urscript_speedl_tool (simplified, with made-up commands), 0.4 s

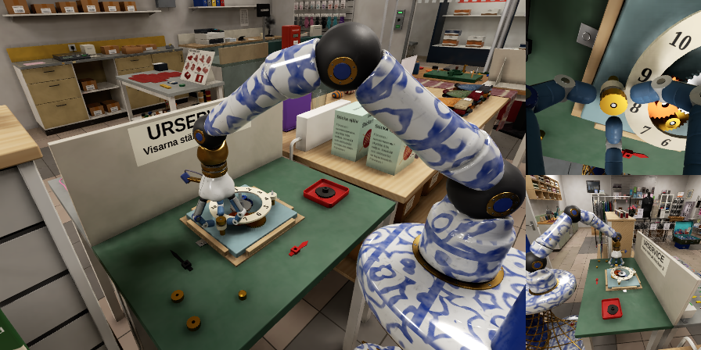R -121 483 609, 0 100 1, 80 0 60, 36, tips 0 -26 132, 23 13 132, -22 13 132. Base. Camera 549, -1 49 87, 100 2 0

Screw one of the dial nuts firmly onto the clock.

speedl(in_tool([0.002, 0.000, -0.001, 0.00, -0.01, -1.82]), a=5)
rq_move(187)
set_thumb([0.000, 0.000, 0.000])
set_index([0.001, 0.000, 0.003])
set_middle([-0.001, 0.001, 0.003])
set_base([0.000, 0.000, 0.000])
